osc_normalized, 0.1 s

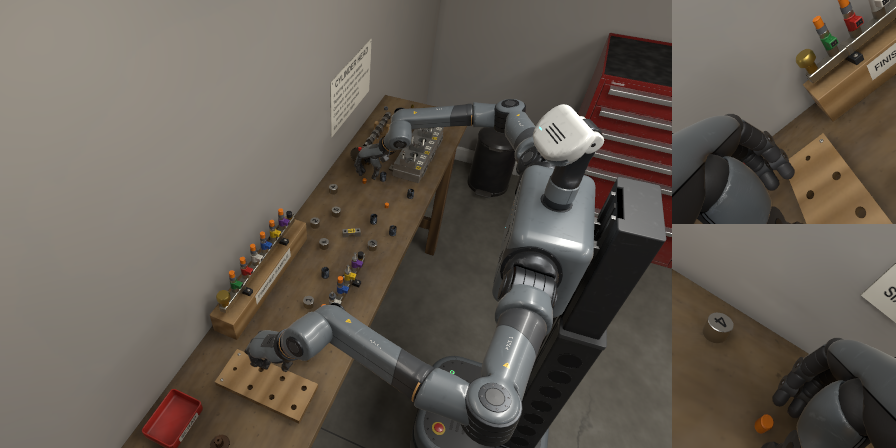R 614 -393 45, 0 1 -100, 97 -24 -1, 33, tips 17 22 123, 26 72 124, 6 72 124, -13 40 67. L 560 463 162, 0 0 -100, -100 7 0, 41, tips 17 -18 124, 26 -75 124, 6 -76 125, -13 -40 67. Base. Camera 211 963 1194, 26 -66 -71, -93 -36 0

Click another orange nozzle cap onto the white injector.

[0.000, 0.000, 0.000, 0.000, 0.000, 0.000, 0.30, 0.000, 0.000, 0.000, 0.000, 0.000, 0.000, 0.000, 0.000, 0.000, 0.000, 0.000, 0.000, 0.000, 0.000, 0.000, 0.000, 0.000, 0.000, 0.14, 0.000, 0.000, 0.000, 0.000, 0.000, 0.000, 0.000, 0.000, 0.000, 0.000, 0.000, 0.000, 0.000, 0.000, 0.000]
